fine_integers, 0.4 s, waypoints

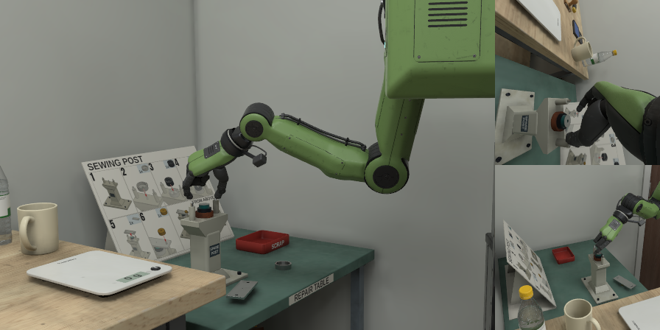R 520 -304 993, 20 -53 -82, 94 33 2, 31, tips 15 16 125, 15 79 125, 7 44 75, -10 40 66. Base. Camera 161 1093 1265, 18 -97 -14, -98 -18 -2
51954,-30420,99253,15125,21199,-4443,3070,1532,1558,12455,1536,7865,12517,652,4392,7467,-994,3985,6619,0,0,0

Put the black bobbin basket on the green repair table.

51969,-30321,97519,14934,21315,-4368,2239,1532,2156,12455,1536,7367,12517,653,4394,7479,-996,4030,6610,-3,0,0
